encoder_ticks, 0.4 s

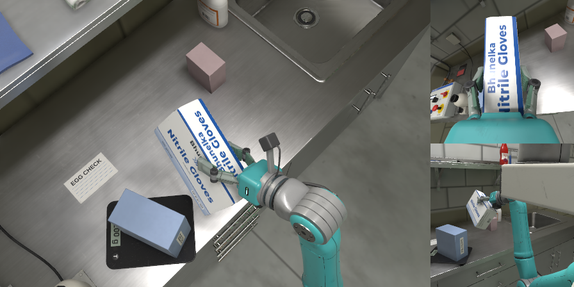R joints 16 38 120 22 -90 18, 991 -112 1199, 93 11 -35, -5 -90 -42, 64. Camera 766 69 1985, 29 -23 -93, -70 -72 -4
2234,2478,3413,2295,1023,2256,64

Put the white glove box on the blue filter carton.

2163,2572,3358,2285,898,2131,55
